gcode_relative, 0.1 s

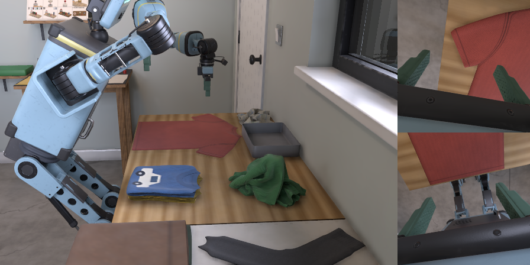R 309 -2 301, 0 0 -100, 0 -100 0, 97. L 567 228 130, -1 0 -100, -1 -100 0, 102. Base. Camera 415 -1544 602, 6 93 -36, 100 -6 0

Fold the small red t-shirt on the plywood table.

T1 G91 G1 X2.9 Y5.4 Z-11.5 A0.0 B0.0 C0.0 S88.0
T2 G91 G1 X-0.1 Y0.5 Z-4.2 A0.0 B0.0 C0.0 S97.0
